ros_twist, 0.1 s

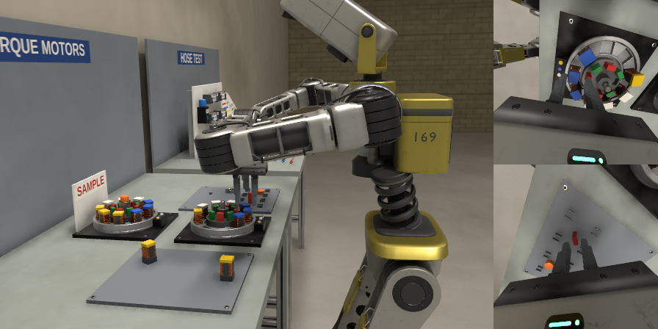R 382 -268 61, -1 0 -100, 69 73 0, 21. L 349 -34 81, 0 0 -100, 100 2 0, 33. Base. Camera 116 1102 422, 19 -96 -21, -98 -19 -2

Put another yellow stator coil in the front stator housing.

right_twist: {linear: {x: -0.001, y: 0.000, z: -0.041}, angular: {x: 0.00, y: 0.00, z: 0.00}}
right_gripper: {position: 0.021}
left_twist: {linear: {x: 0.058, y: 0.078, z: 0.023}, angular: {x: 0.01, y: 0.01, z: -0.17}}
left_gripper: {position: 0.033}
cmd_vel: {linear: {x: 0.000, y: 0.000}, angular: {z: 0.00}}
